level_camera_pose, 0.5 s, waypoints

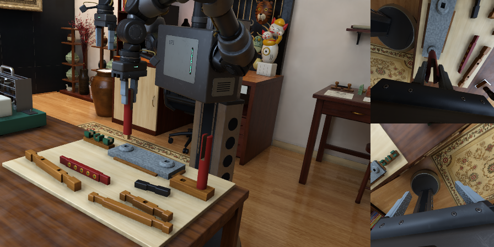R -322 113 1345, 0 100 -1, -60 0 80, 110. L -158 245 993, 0 100 0, -56 0 -83, 27. Camera 1209, 3 30 95, 100 -9 0
R420528586500600499440500580110 L461561498500600500444500417027

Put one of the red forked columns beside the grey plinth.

R420528586500600500439500579110 L460562499500600500445500417000
